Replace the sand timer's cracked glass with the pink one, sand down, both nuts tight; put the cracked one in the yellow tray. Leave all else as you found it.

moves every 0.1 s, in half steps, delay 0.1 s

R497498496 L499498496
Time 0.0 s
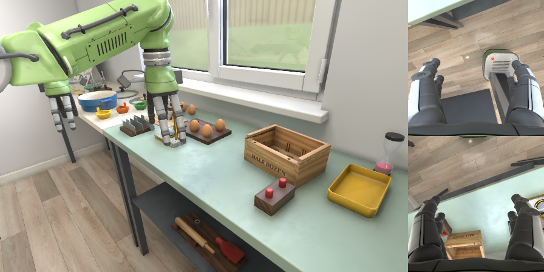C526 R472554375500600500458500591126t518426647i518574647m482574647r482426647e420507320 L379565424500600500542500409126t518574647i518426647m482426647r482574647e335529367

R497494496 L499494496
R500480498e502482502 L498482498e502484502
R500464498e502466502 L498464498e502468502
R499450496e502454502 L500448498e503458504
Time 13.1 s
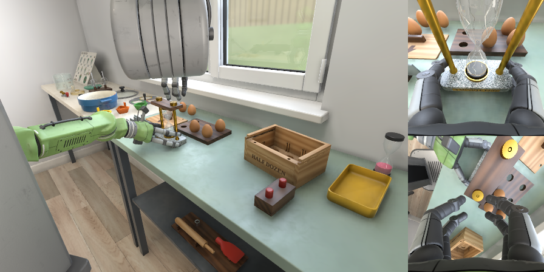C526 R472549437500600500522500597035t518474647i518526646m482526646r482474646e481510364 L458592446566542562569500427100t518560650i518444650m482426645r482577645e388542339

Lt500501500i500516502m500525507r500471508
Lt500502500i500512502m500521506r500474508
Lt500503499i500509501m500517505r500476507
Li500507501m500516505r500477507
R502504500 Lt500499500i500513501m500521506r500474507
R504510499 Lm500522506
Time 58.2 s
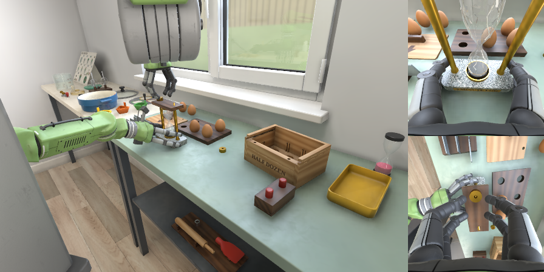C526 R456552452500600500582500558033t519476647i518524646m482524646r482476646e473495377 L459592446566542562569500427102t518563649i518445651m482427646r482579643e388543339

R484498493500610500500
R483498497500612500500
R484500501500612500500
R485500505500612500500
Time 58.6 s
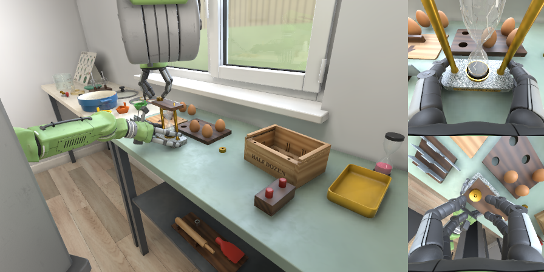C526 R453552451500600500599500484033t519476647i518524646m482524646r482476646e472499377 L458592446566542562569500427102t518563649i518445651m482427646r482579643e388543339

R485500507500612500500
R488498510502612500500
R492500512502612500500
R494500513500612502500
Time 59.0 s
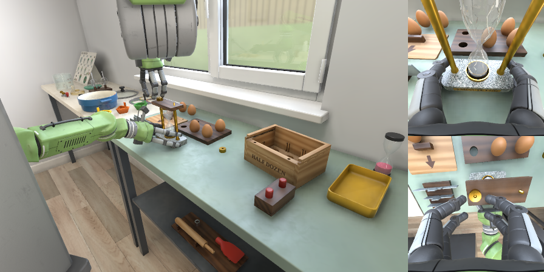C526 R449552453501600500556500417033t519476647i518524646m482524646r482476646e470502380 L458592446566542562569500427102t518563649i518445651m482427646r482579643e388543339

R499498514500612502500
R503498516502612500500
R506500513502612500500
R508500513500612500500
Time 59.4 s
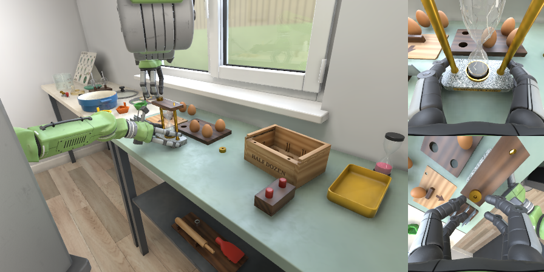C526 R449552457500600500478500402033t519476647i518524646m482524646r482476646e469503383 L458592446566542562569500427102t518563649i518445651m482427646r482579643e388543339

R512498510500612500500
R514498508500612500500
R515500505502612500500
R519500503502612500500
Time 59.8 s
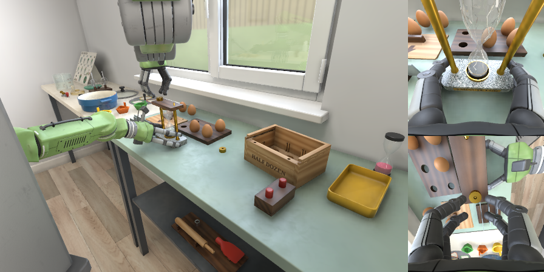C526 R451552460500600500414500450033t519476647i518524646m482524646r482476646e470504386 L458592446566542562569500427102t518563649i518445651m482427646r482579643e388543339

R520500497500612502500
R519498495500612502500
R517498491500612500500
R516498487500612500500
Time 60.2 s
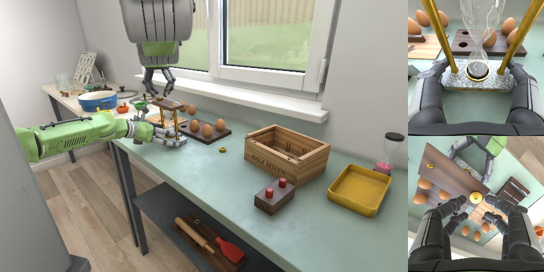C526 R454553460500600500404500529033t519476647i518524646m482524646r482476646e471507386 L458592446566542562569500427102t518563649i518445651m482427646r482579643e388543339

R513500483500612500500
R511500484500612500500 Lm500524506
R507502482500612500500
R502504479500608500500
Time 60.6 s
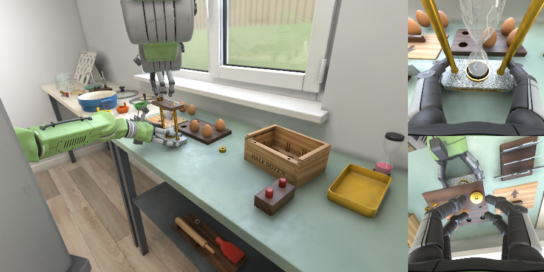C526 R457553458500600500456500590033t519476647i518524646m482524646r482476646e473510385 L458592446566542562569500427102t518563649i518445651m482427646r482579643e388543339

R501506482500594500500
R500506486500574500500t500504499i500497500m500498500r500502500
R501504492500542500500t500509499i500492500m500492500r500507500
Rt500503500i500498500m500498500r500502500
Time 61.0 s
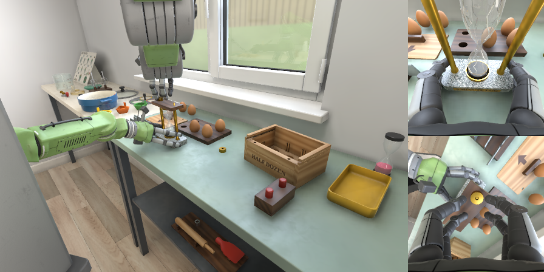C526 R457554455500600500522500597031t519476647i518524646m482524646r482476646e473514382 L458592446566542562569500427102t518563649i518445651m482427646r482579643e388543339

Rt500508497i500488496m500488496r500512496
Rt500517492i500473487m500474488r500526488
Rt500520491i500470485m500472486r500528486
R499500494500500500500t500512495i500478490m500483493r500517493 Lm500524505
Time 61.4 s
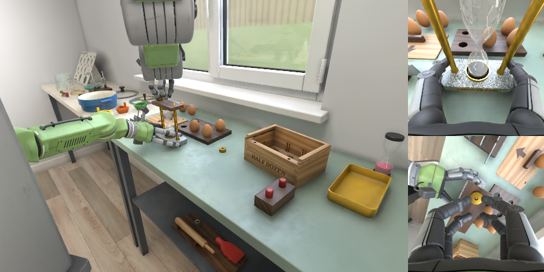C526 R457554455500600500528500596010t519488643i518514644m482510642r482490642e473514382 L458592446566542562569500427102t518563649i518445651m482427646r482579643e388543339

Rt500513495i500477490
Rt500513494i500476488m500486493r500514494
Rt500514493i500475487m500485492r500515492
Rt500515492i500473486m500484491r500516491 Lt500496501i500516501
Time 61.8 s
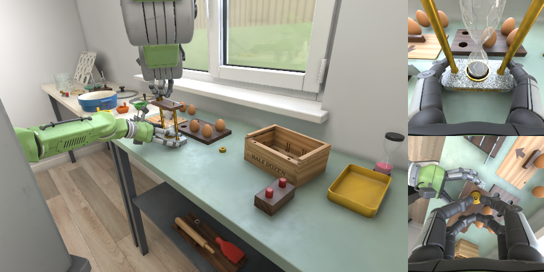C526 R457554455500600500529499596009t519489644i518514645m482505641r482494641e473514382 L458592446566542562569500427102t518563649i518445651m482428646r482579643e387543339

R500502498500494500500t499516492i500472485m500483490r500517490 Lm500523505r500467508
R500504500500470500500i500471485m500482490r500518490 Lm500522505
R501504504498442500500t499517491i500470484m500481489r500519489
R500504510498414500500t500518491i500469483m500480488r500520489 Lm500523505
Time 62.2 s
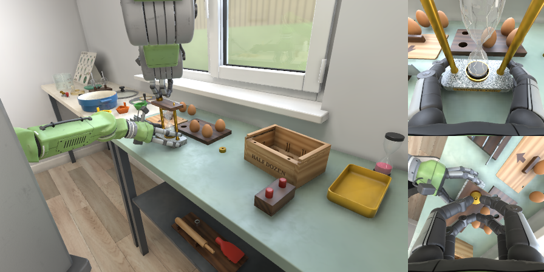C526 R457554455500600501515499599009t519489644i518514645m482505641r482495641e473514382 L458592446566542562569500427102t518563649i518445651m482427646r482579644e388543339

R498506513500392500500t500519490i500468482m500479487r500521488 Li500517501m500524505
R494504511500382498500t500520489i500468481m500478486r500522487 Lm500525506r500467509
R490504510500380498500m500479487r500521487 Lm500524506
R485504509500380500500t499519490i500469482r500520488
